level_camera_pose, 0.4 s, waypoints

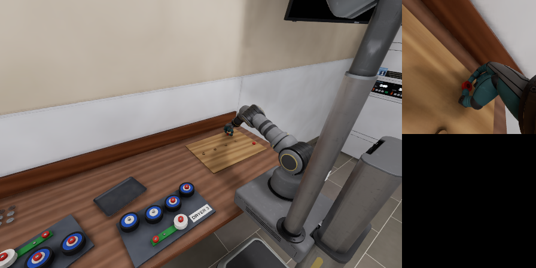R 212 693 1153, 1 100 0, -53 1 85, 9, tips 14 23 90, 15 52 91, 6 37 60. Base. Camera 1540, 1 51 86, 100 -3 0
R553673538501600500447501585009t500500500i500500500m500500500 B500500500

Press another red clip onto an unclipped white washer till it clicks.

R541666518500600500441500581000t500505498i501494498m500500497
